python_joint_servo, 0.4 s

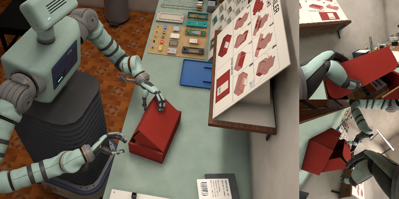R joints 3 67 -18 131 10 8 -29, 447 -193 928, 95 25 -18, -19 94 29, 24, tips 13 21 104, 17 57 105, 3 58 105. L joints 33 18 -25 128 37 -83 79, 490 6 939, 28 -61 -74, -93 2 -37, 55, tips 14 -6 105, 18 -73 105, 4 -74 106. Torso joints 194. Base. Camera 771 -734 1935, -24 60 -76, 93 36 -1
right.servo_j([0.054, 1.170, -0.310, 2.289, 0.182, 0.134, -0.502])
right.gripper.move(0.024)
right.move_thumb(0.013, 0.021, 0.104)
right.move_index(0.017, 0.057, 0.105)
right.move_middle(0.003, 0.058, 0.105)
left.servo_j([0.580, 0.311, -0.444, 2.238, 0.639, -1.445, 1.377])
left.gripper.move(0.055)
left.move_thumb(0.014, -0.006, 0.105)
left.move_index(0.018, -0.073, 0.105)
left.move_middle(0.004, -0.074, 0.106)
torso.move(0.194)
base.move(0.000, 0.000, 0.000)

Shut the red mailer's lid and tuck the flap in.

right.servo_j([0.050, 1.163, -0.305, 2.291, 0.180, 0.129, -0.505])
right.move_thumb(0.012, 0.020, 0.104)
right.move_index(0.017, 0.058, 0.105)
left.servo_j([0.604, 0.307, -0.426, 2.191, 0.708, -1.484, 1.396])
left.gripper.move(0.054)
left.move_thumb(0.012, -0.006, 0.104)
left.move_middle(0.004, -0.071, 0.105)
